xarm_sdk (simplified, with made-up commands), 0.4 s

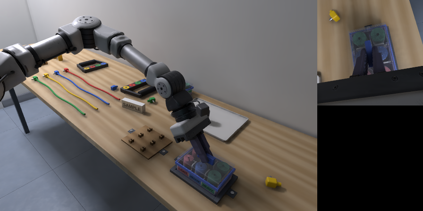R 515 -524 75, -13 -61 -78, -98 21 0, 11. Base. Camera 67 -637 499, 74 44 -51, 52 -85 1
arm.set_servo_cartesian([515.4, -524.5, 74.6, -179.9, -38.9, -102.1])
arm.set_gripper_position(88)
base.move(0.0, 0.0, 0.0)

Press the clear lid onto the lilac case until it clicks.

arm.set_servo_cartesian([516.7, -523.9, 79.8, -180.0, -37.8, -102.1])
arm.set_gripper_position(2)
base.move(-0.1, 0.0, 0.0)
